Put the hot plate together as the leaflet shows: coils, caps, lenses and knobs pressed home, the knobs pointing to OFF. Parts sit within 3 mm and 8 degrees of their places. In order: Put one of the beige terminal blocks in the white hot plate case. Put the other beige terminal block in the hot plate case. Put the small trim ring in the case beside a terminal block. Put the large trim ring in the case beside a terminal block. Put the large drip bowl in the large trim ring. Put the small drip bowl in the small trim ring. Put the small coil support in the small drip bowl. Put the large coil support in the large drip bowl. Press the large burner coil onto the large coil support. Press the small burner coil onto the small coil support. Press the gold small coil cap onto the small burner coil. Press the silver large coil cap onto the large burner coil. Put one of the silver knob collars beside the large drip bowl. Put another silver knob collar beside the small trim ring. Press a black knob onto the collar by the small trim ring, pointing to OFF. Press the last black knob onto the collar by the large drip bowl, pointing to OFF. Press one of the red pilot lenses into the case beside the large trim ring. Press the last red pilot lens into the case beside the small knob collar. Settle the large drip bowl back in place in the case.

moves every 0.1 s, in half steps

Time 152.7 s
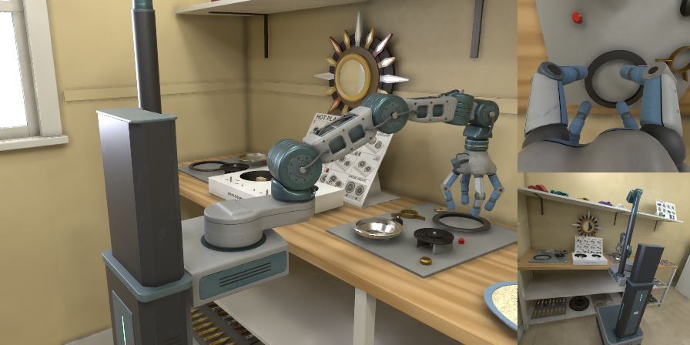C515 R651611558500600500514500599078t500451657i549500658m500548657r452500657e581542540

R495516536
R493532556
R495548548
R498554522
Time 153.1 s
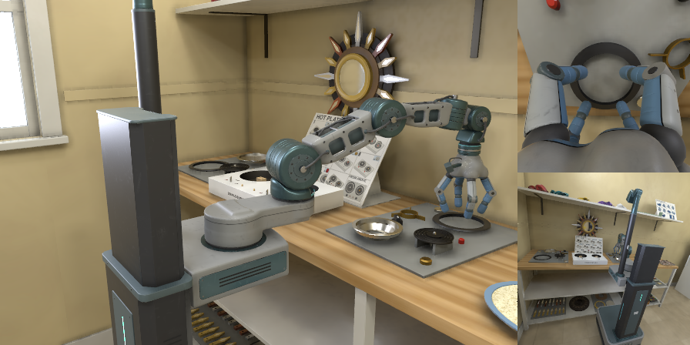C515 R650617567500600500514500599078t500451657i548500658m500548657r452500657e581546544

R500544504
R500528502e498510508
R500518500
R500512500t500492500i509500500m500509500r491500500
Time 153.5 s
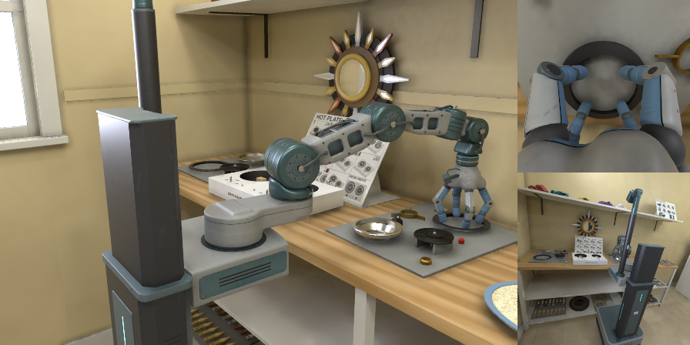C515 R650624568500600500514500599078t500451657i548500658m500548657r452500657e582549546

R500508498t500480500i521500500m500521500r479500500
Rt500469500i534500499m500532500r465500499
Rt500458499i550500496m500546498r450500496
R500500500t500450496i555500493m500552496r445500493
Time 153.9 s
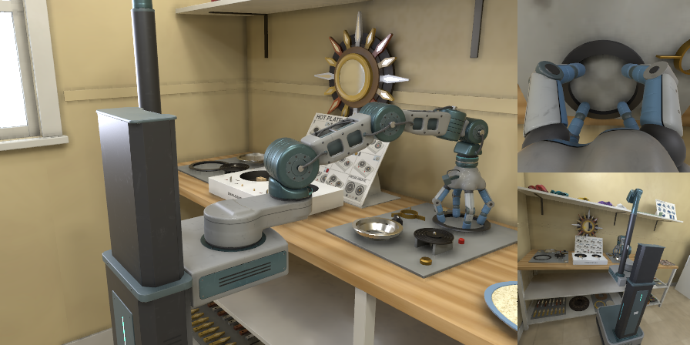C515 R650624568500600500514500599087t500446660i553500660m500552660r447500660e582549546

R500486500t500446491i559500489m500558490r441500489
R500478500t500444485i563500482m500563483r437500482
R500482500t500440480i567500477m500568476r433500476
Rt500436476i572500471m500574470r428500470
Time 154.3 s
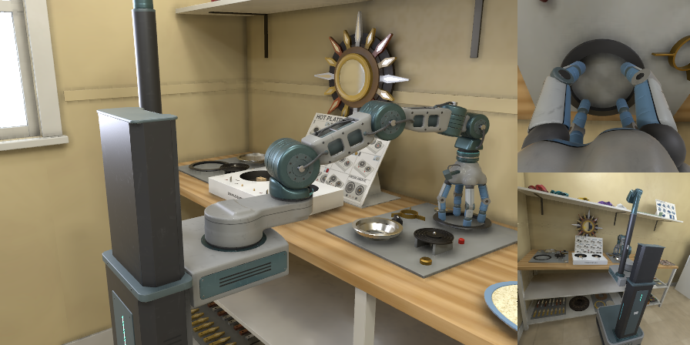C515 R650620568500600500514500599087t500445666i553500667m500551667r447500667e581548546

R500498500t500431472i577500466m500580464r423500465
Rt500431471i581500460m500583460r419500460
Ri581500460
Ri581500460
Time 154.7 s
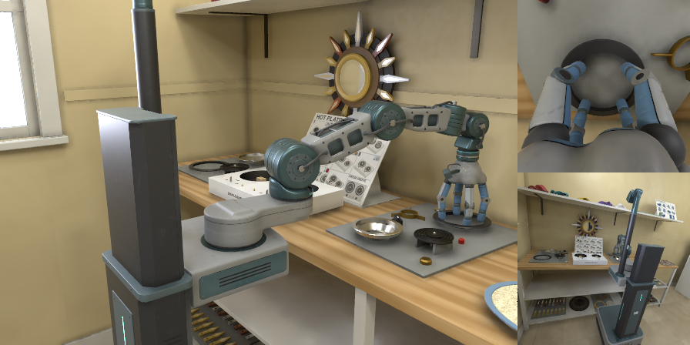C515 R650620568500600500514500599087t500445666i553500667m500551667r447500667e581548546

R500486500i581500460
R496464500i581500460
R470448502i581500460
R432440503i581500460
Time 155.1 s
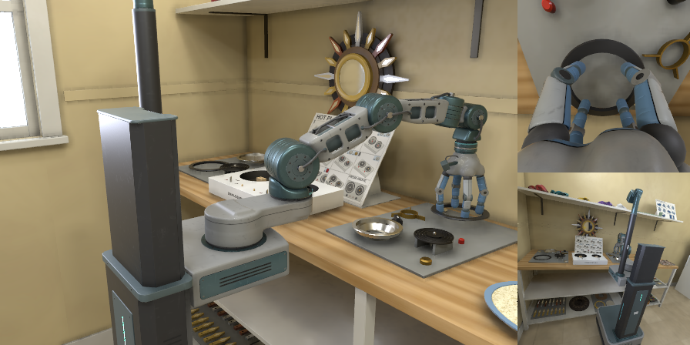C515 R646613568500600500515500599087t500445666i553500667m500551667r447500667e579543546

R400448509i581500460
R384464514i581500460
R378480518i581500460
R376486522i581500460
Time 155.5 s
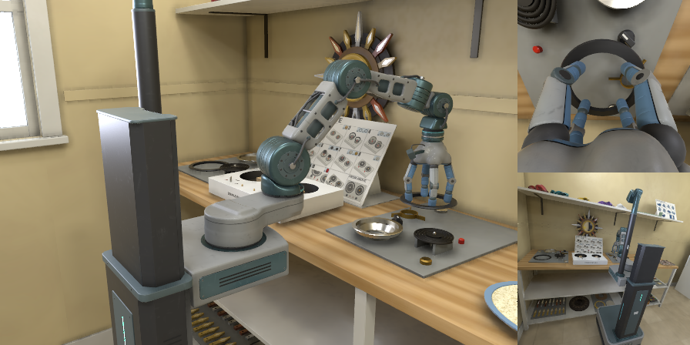C515 R622606571501600500515499599087t500445666i553500667m500551667r447500667e559521548

R376488528i581500460
R376492532i581500460
R379494538i581500460
R381494542i581500460
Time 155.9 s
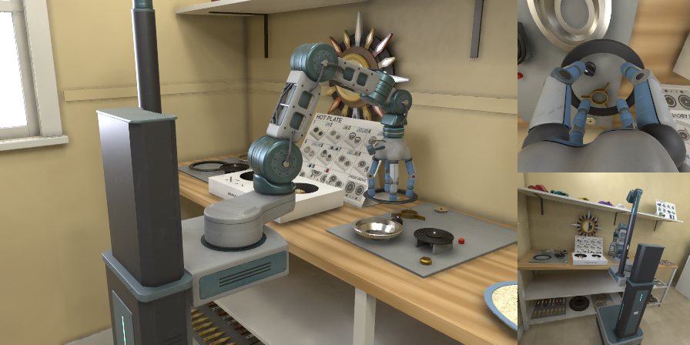C515 R596604578501600500515499599087t500445666i553500667m500551667r447500667e538511550

R385494548i581500460
R387494552i581500460e416486515
R389496556i581500460
R389496562i581500460
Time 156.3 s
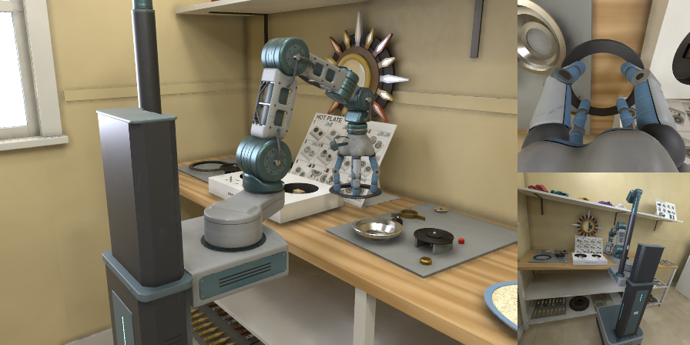C515 R572603589501600500515500599087t500445666i553500667m500551667r447500667e520507552

R393496565i581500460
R397498569i581500460
R399500573i581500460
R401500577i581500460
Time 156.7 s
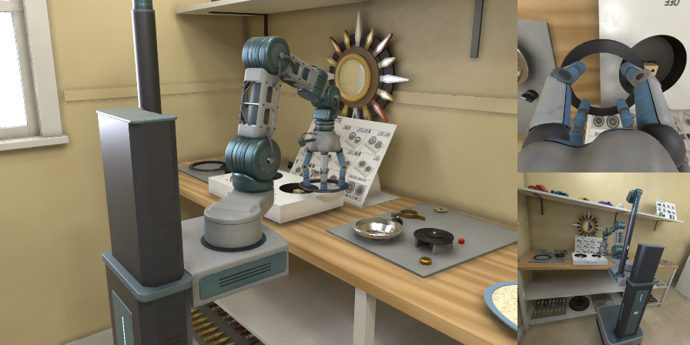C515 R551603604500600500515500599087t500445666i553500667m500551667r447500667e508506556

R411502573i581500460
R425506567i581500460
R445510553i581500460
R465512536i581500460
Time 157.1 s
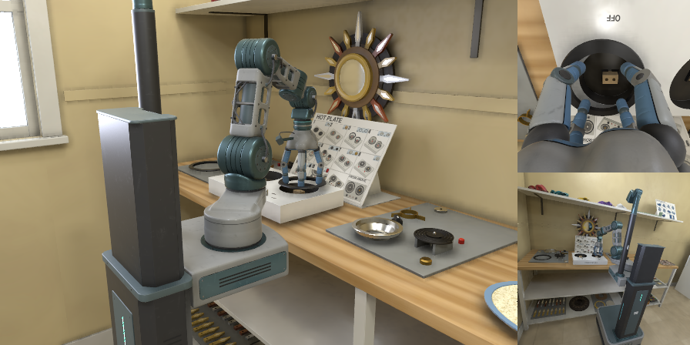C515 R536604617500600500515500599087t500445666i553500667m500551667r447500667e502507562

R480510518i581500460
R492506506i581500460
Ri581500460
Ri581500460
Ri581500460
Ri581500460
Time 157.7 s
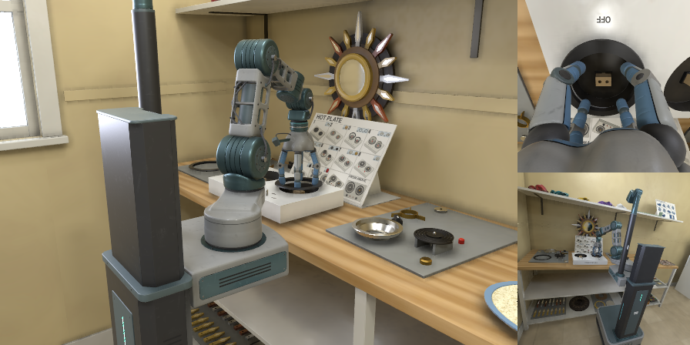C515 R534606619500600500514500599087t500445666i553500667m500551667r447500667e502508563

Ri581500460
Ri581500460
Ri581500460
Ri581500460
Ri581500460
Ri581500460
Ri581500460
Ri581500460
Ri581500460
Ri581500460
Ri581500460
Ri581500460
Ri581500460
Ri581500460
R502502502i581500460
R502506504i581500460
R500508504i581500460
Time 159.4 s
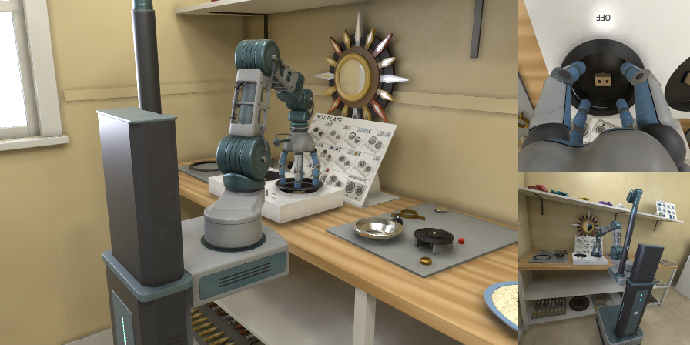C515 R535606619500600500514500599087t500445666i553500667m500551667r447500667e502508564

R500508502i581500460
R500508500i581500460
R500510500i581500460
R500510500i581500460
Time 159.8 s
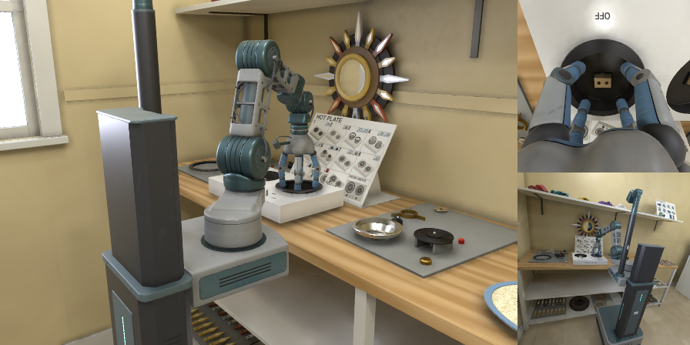C515 R535608620500600500514500599087t500445666i553500667m500551667r447500667e503508565

R500508500i581500460
R500506498i581500460
R500506498i581500460
R500504500i581500460
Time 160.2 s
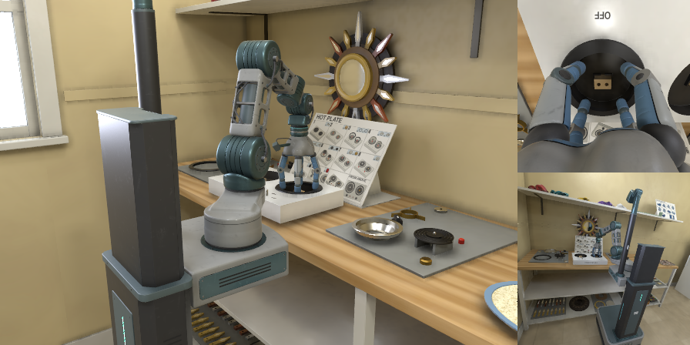C515 R535610619500600500514500599087t500445666i553500667m500551667r447500667e503508565

R500504500i581500460
R500500500i581500460
Ri581500460
Ri581500460
Ri581500460
Ri581500460
Ri581500460
Rt500435475i576500466m500576468r425500466
Rt500467489i540500487m500508491r461500487
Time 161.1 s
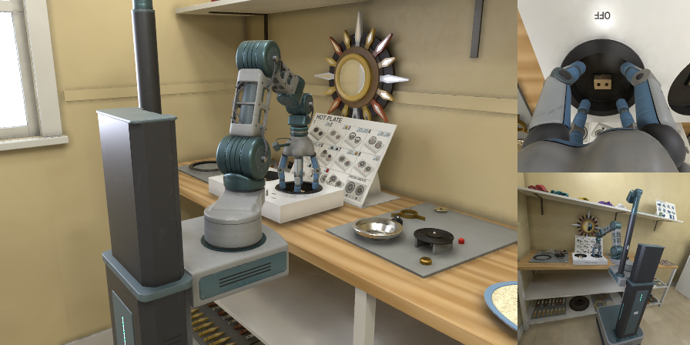C515 R535610619500600500514500599087t500445666i553500667m500551667r447500666e503508565

R500502500t500473491i532500490m500500491r470500490
R500504498t500477492i528500491m500498493r479500493
R498506494t500492496i517500495m500499497r492500496
R498506492t500501497i504500496r505500498
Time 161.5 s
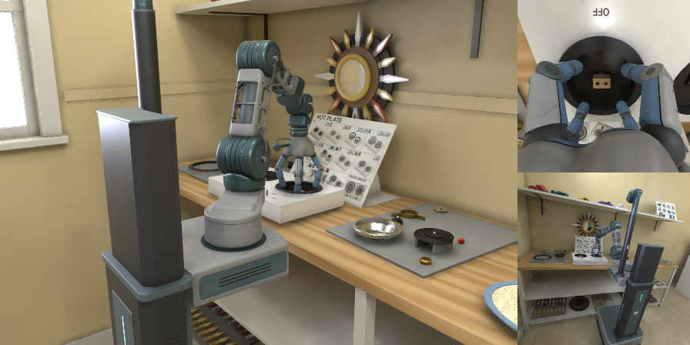C515 R535610620501600501514499599089t500440659i553500660m500549658r445500659e503509566

R498506490t500507498i495500497
R496506492t500511499m500499500
Rt500505500r505500500
Rt500505500i497500500
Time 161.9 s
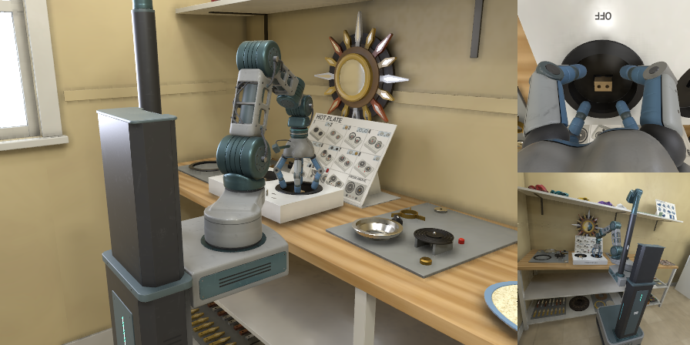C515 R534611619500600500514500599079t500449658i549500657m500548658r450500658e503509566

Rt500507498i488500498m500488497r513500497
Rt500520495i471500492m500471491r530500491
Rt500501500i501500500m500502500r499500500
Rr490500502
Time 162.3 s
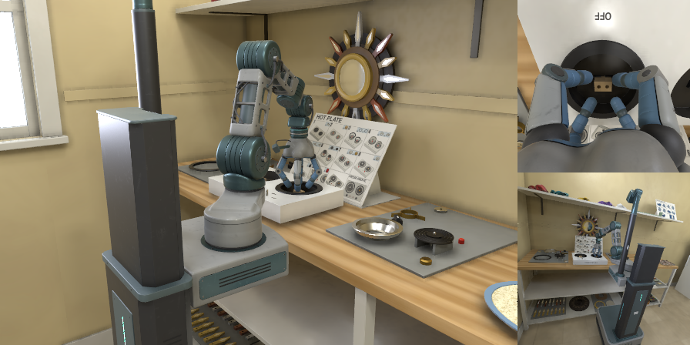C515 R534611619500600500514500599049t500462655i531500654m500530653r469500654e503509566

hold
hold
R502480496
R508458488500502500500t500494500i507500500m500507500r494500500
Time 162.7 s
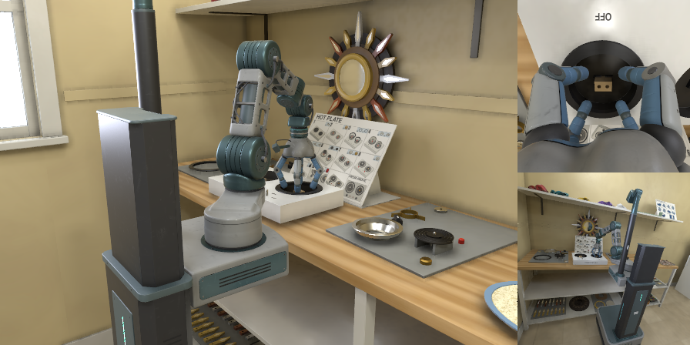C515 R534610619500600500514500599075t500453657i547500657m500547657r453500657e503508565

R527446458500514500500t500485500i515500500m500515500r485500500
R549448423500526500500
R561464399500530500500r490500500
R562480389500532500500i504500500
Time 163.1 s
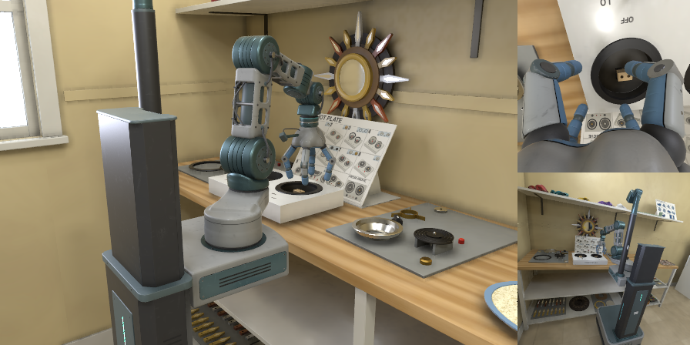C515 R543600605500600501529499596102t500439657i560500657m500560657r440500658e501506553

R558490385498532500500
R556494383498532500500
R552496381498532500500
R550498381498532500500
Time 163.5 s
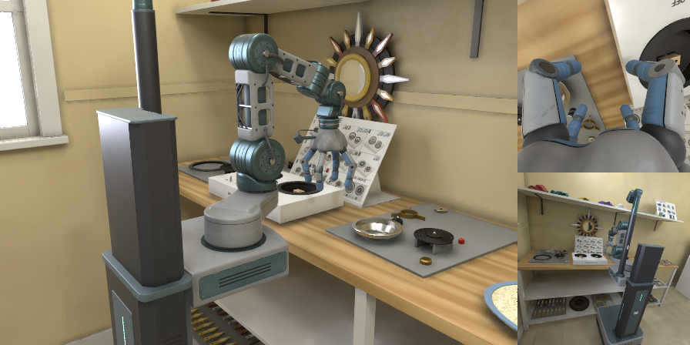C515 R555598581500600501550499586104t500438657i561500657m500561657r439500658e499505543

R546500379498532500500e494502480
R542502377498532500500
R536502377498532500500
R534500376498530500500
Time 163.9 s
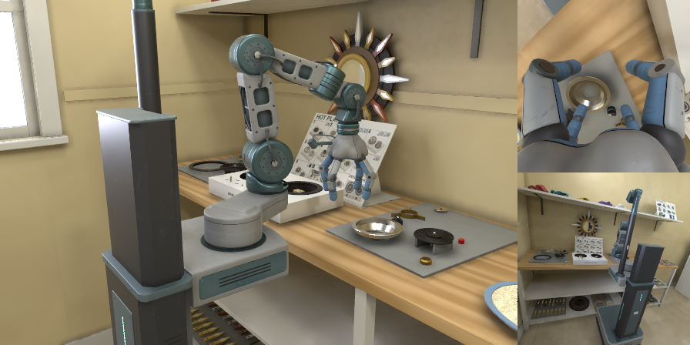C515 R564598555500600500569500572104t500438657i561500657m500561657r439500658e499506539

R530502374498530500500
R526502374498532500500
R522502374498532500500
R518502372498532500500
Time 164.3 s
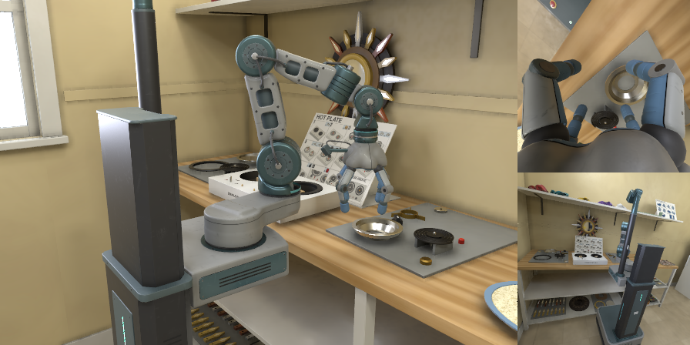C515 R569599532500600500582500557104t500438657i561500657m500561657r439500658e503506537

R514504372498532500500
R510504372498532500500
R506504370498532500500
R502502370498532500500
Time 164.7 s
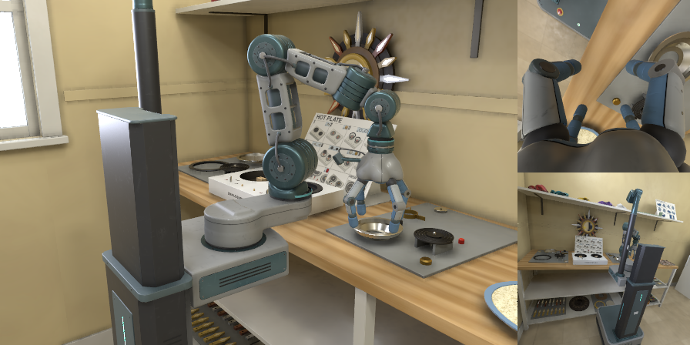C515 R571599501500600500594500534104t500438657i561500657m500561657r439500658e512506532

R498502370498532500500
R492504372500532500500
R488504372500532500500
R486504374498532500500
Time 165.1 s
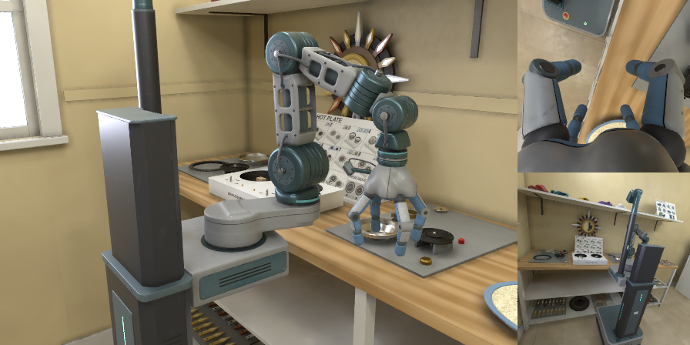C515 R570600474500600501599500512104t500438657i561500657m500561657r439500658e523505520

R486504386498532500500
R485504404498530500500
R487502430498524500500
R491502454498518500500
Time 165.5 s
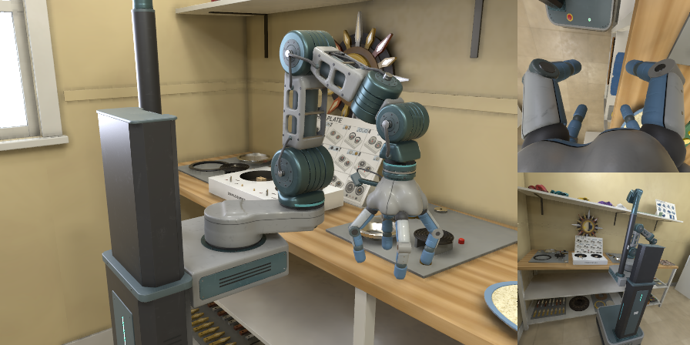C515 R567601453500600501600500491104t500438657i561500657m500561657r439500658e530505507

R496500478
R500500492
hold
hold
R500500502
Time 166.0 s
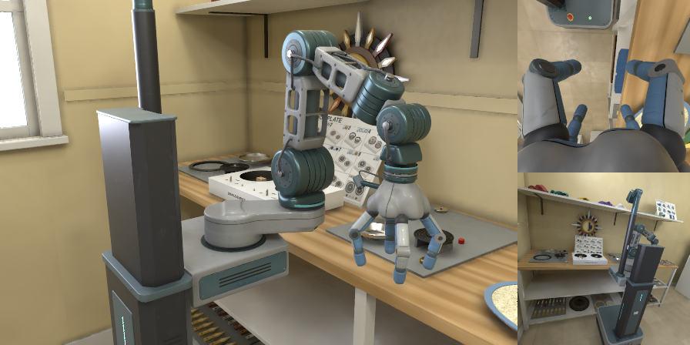C515 R566601450500600500599500487104t500438657i561500657m500561657r439500658e531505505

B497500506
B492500516
B487500529
B481499541
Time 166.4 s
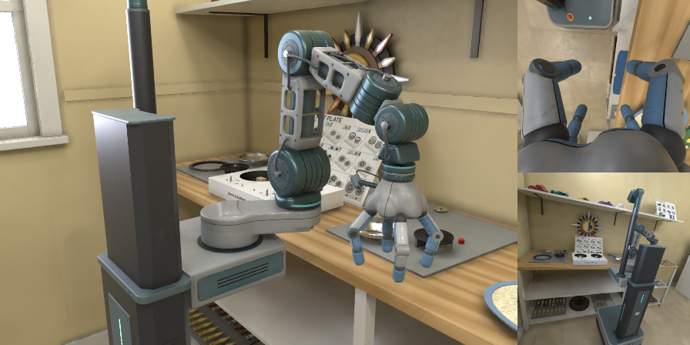C515 R566601453500600500600500491104t500438657i561500657m500561657r439500658e528505506

R500500502 B476499551
B473499558
B470498564
B466498571
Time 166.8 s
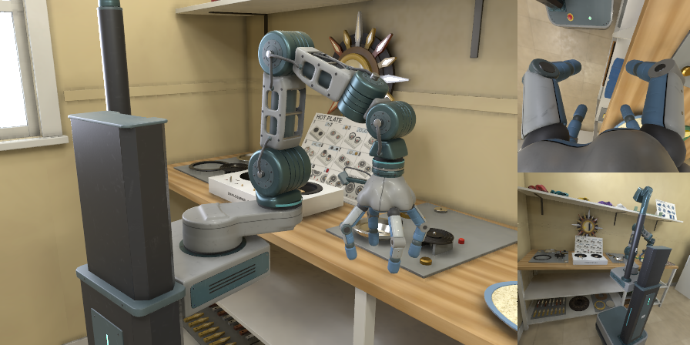C515 R563601462500600500600500509104t500438657i561500657m500561657r439500658e516505508

B464498574
B463497576
R502500502 B463497577
B464497574
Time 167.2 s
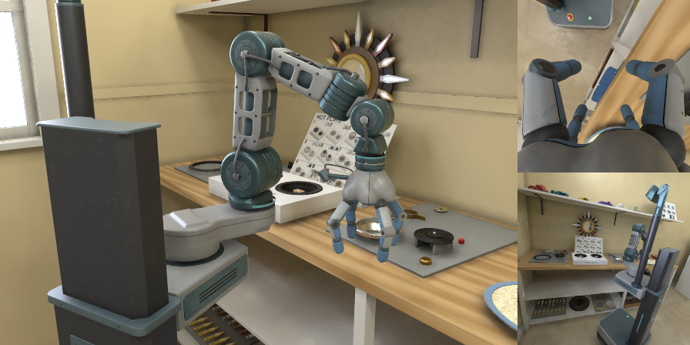C515 R557601474500600500595500532104t500438657i561500657m500561657r439500658e501505507

B466497570
B468498566
R500500500 B472498558
R500500498 B475498551
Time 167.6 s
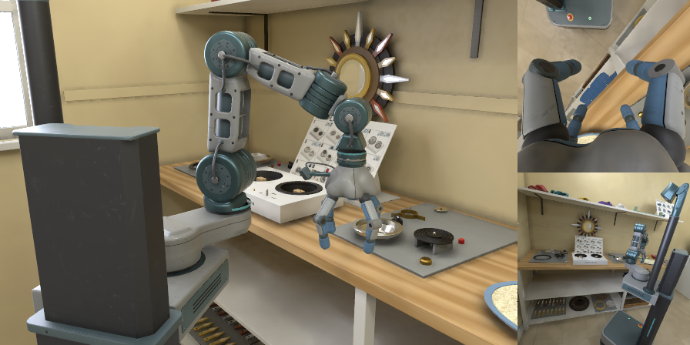C515 R549601481500600500586500550104t500438657i561500657m500561657r439500658e488505503

B480499542
B485499530
R502500500 B490499520
B495499510
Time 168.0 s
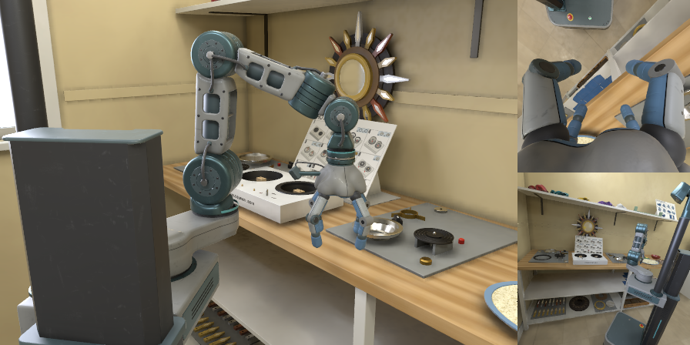C515 R545601485500600500581500559104t500438657i561500657m500561657r439500658e481505499

R500500498 B503499507
B513499514
B523500527
R500500506 B532501541
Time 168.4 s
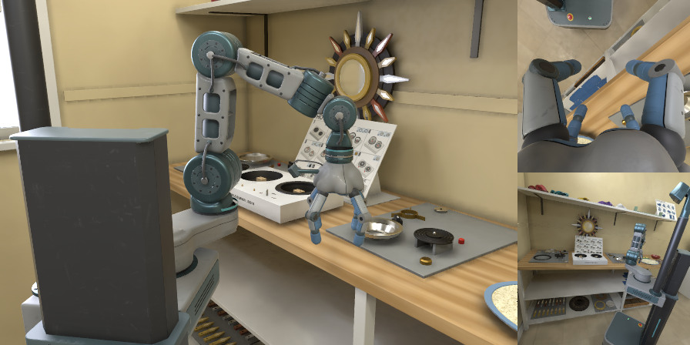C515 R545601492500600500579500562104t500438657i561500657m500561657r439500658e481505505

B541502551
B549502557
B555503563
B560504570
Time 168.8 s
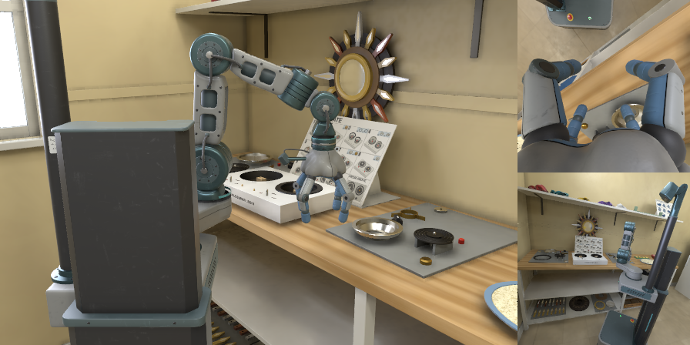C515 R540601529500600500568500573104t500438657i561500657m500561657r439500658e475505531

R498500502 B564505574
B567505575
B567505574
B566505573
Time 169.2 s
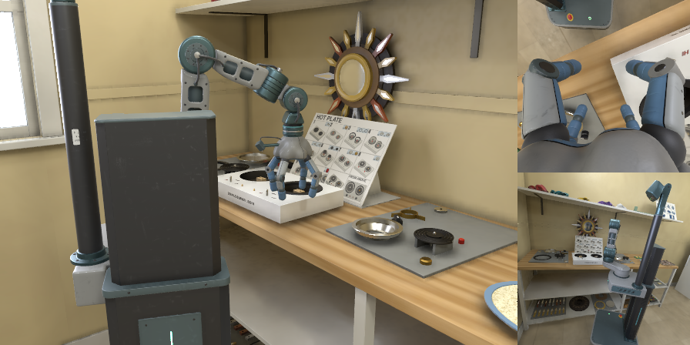C515 R523601577500600500550500587104t500438657i561500657m500561657r439500658e459505564

B563505570
B559505564
B553504556
B546503547
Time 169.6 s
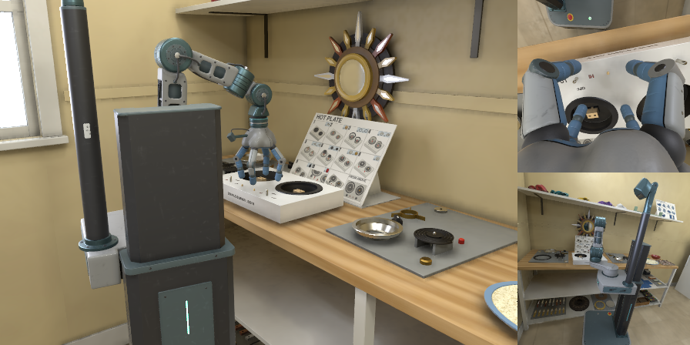C515 R502601613500600499533501594104t500438657i561500657m500561657r439500658e439505591

B538503538
B529502530
R502500496 B520502518
R504500496 B509501507
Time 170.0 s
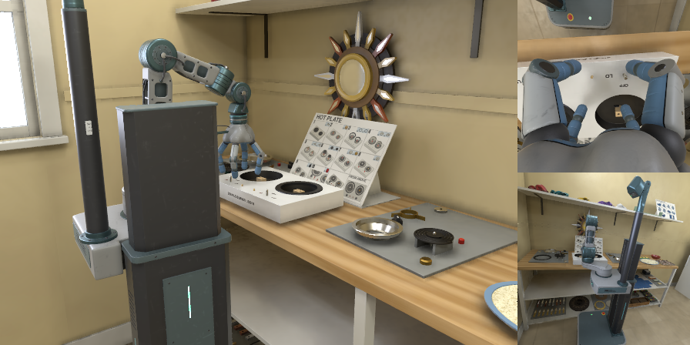C515 R484601634500600499521501598104t500438657i561500657m500561657r439500658e427505603

hold
hold
hold
hold
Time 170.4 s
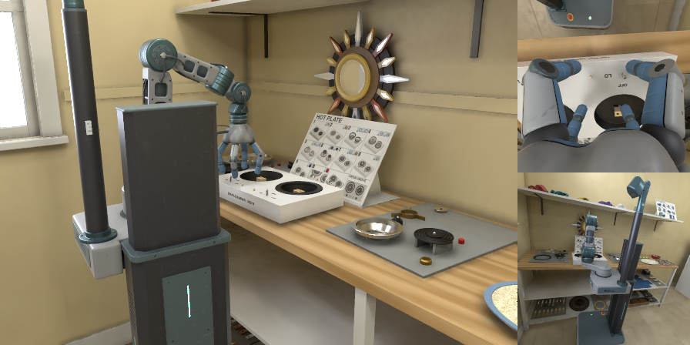C515 R485601634500600500522500598104t500438657i561500657m500561657r439500658e428505603

hold
hold
hold
hold
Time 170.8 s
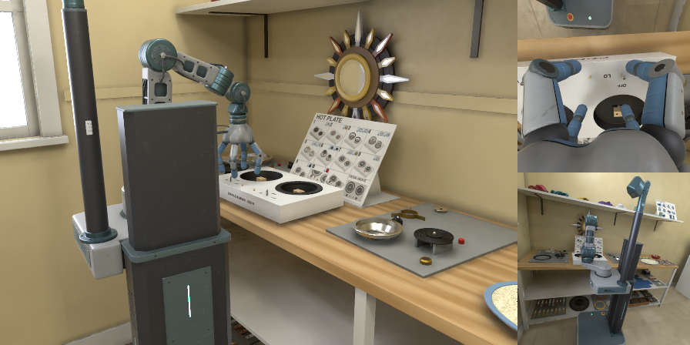C515 R485601634500600500521500598104t500438657i561500657m500561657r439500658e427505603

hold
B501500500
B506500500
B514500501
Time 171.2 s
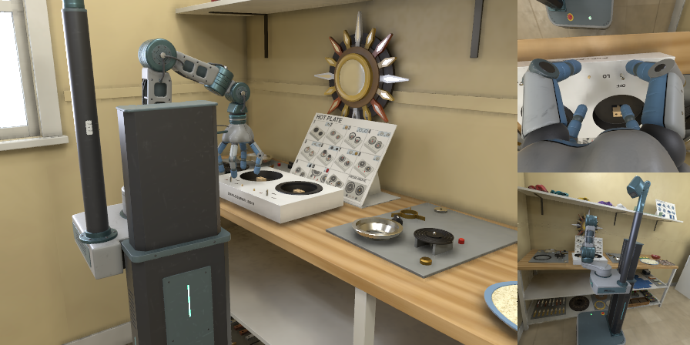C515 R484601635500600500521500598104t500438657i561500657m500561657r439500658e427505604

B523500500
B531500498
B539500498
B546499499
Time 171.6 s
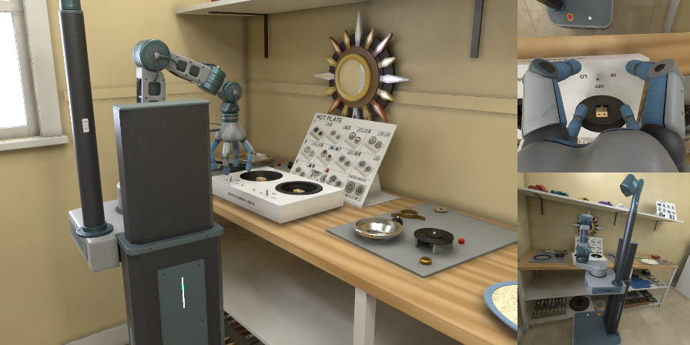C515 R476601647500600500519500598104t500438657i561500657m500561657r439500658e419505615

B552499501
B557499503
B562500505
B565500506
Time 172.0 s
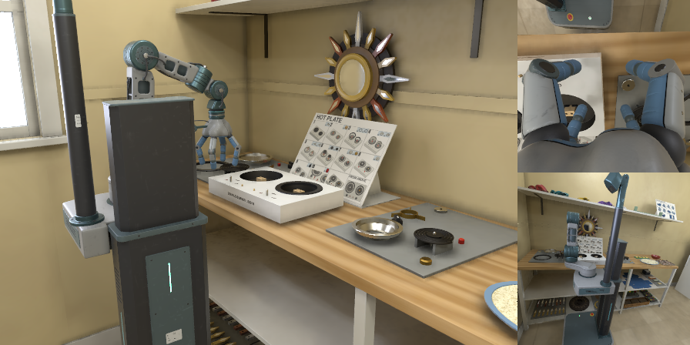C515 R462601669500600500518500598104t500438657i561500657m500561657r439500658e405505636

B567500506
B569500506
B569500507
B568500507
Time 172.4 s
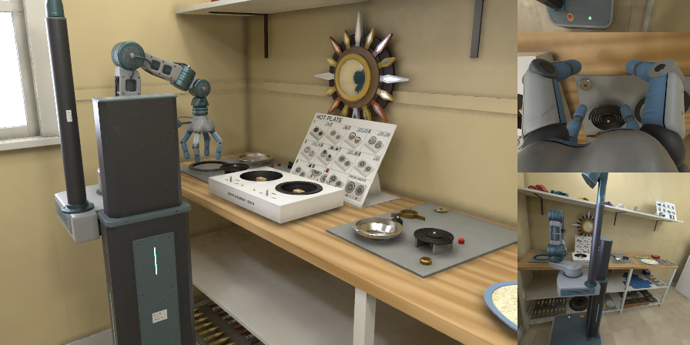C515 R443601696500600500517500599104t500438657i561500657m500561657r439500658e388505662

B565500507
B562500507
B558500507
B553500506
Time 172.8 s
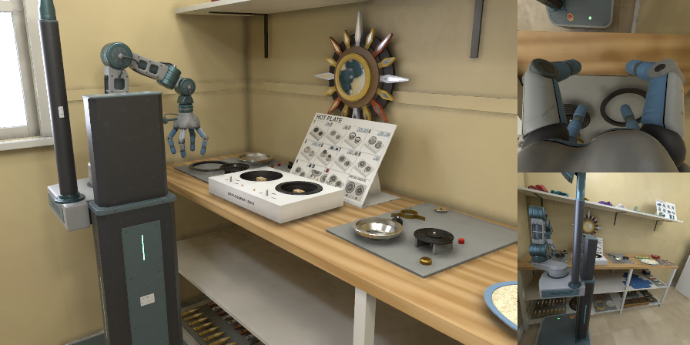C515 R426601720500600500515500599104t500438657i561500657m500561657r439500658e371505684

B546500505
B539500504
B531500504
B523500503
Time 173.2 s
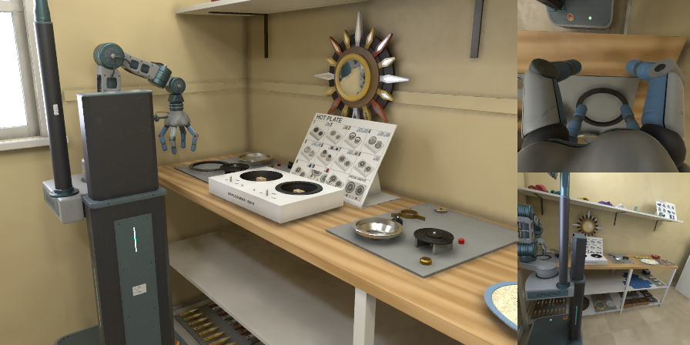C515 R415601735500600499513501599104t500438657i561500657m500561657r439500658e360505699

B515500502
hold
hold
hold
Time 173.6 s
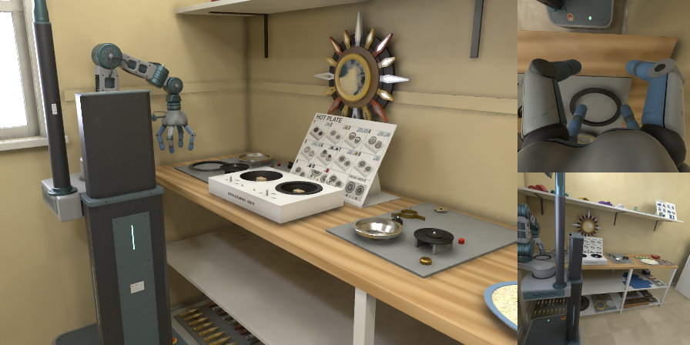C515 R412601738500600500513500599104t500438657i561500657m500561657r439500658e358505702

hold
hold
hold
R516504508
